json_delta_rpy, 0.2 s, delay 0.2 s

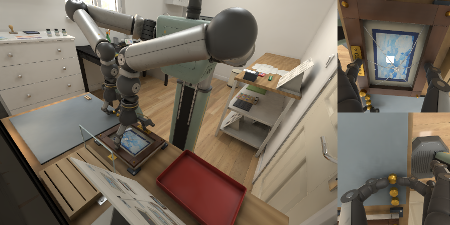R 371 -200 14, 0 -1 -100, -100 -1 0, 13, tips 0 -18 129, 23 78 145, 0 13 131, -23 78 145. L 455 36 51, -3 0 -100, 100 0 -3, 126, tips 0 73 145, 23 -103 129, 0 -72 147, -23 -101 131. Base. Camera 763 404 498, -69 -46 -56, -60 79 11

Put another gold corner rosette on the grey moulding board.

{"right": {"position": {"x": 0.3, "y": 0.3, "z": 10.2}, "grip": 0.29, "thumb": {"thumb_x": 0.0, "thumb_y": -1.0, "thumb_z": -1.0}, "index": {"index_x": 0.0, "index_y": 9.9, "index_z": -5.6}, "middle": {"middle_x": 0.0, "middle_y": 3.8, "middle_z": -0.7}, "ring": {"ring_x": 0.0, "ring_y": 9.9, "ring_z": -6.1}}, "left": {"grip": 0.90, "thumb": {"thumb_x": 0.0, "thumb_y": -0.2, "thumb_z": 1.0}}}
